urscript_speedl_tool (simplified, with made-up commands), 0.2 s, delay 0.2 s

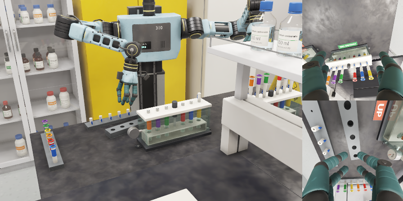R -123 475 1176, -19 97 -15, 45 -5 -89, 20, tips 19 -18 131, 19 18 131, -19 18 131, -19 -18 131. L 491 322 1381, 5 97 -26, 98 0 18, 112, tips 19 66 131, 19 -66 131, -19 -66 131, -19 66 131. Base. Camera 615, -1 38 93, 100 3 0

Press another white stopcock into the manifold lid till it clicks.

right: speedl(in_tool([-0.153, -0.064, 0.089, 0.29, -0.05, 1.10]), a=5)
right: rq_move(210)
right: set_thumb([0.000, 0.000, 0.000])
right: set_index([0.000, 0.000, 0.000])
right: set_middle([0.000, 0.000, 0.000])
right: set_ring([0.000, 0.000, 0.000])
left: speedl(in_tool([0.000, 0.000, 0.000, 0.00, 0.00, 0.00]), a=5)
left: rq_move(0)
left: set_thumb([0.000, 0.000, 0.000])
left: set_index([0.000, 0.000, 0.000])
left: set_middle([0.000, 0.000, 0.000])
left: set_ring([0.000, 0.000, 0.000])
set_base([0.000, 0.000, 0.00])
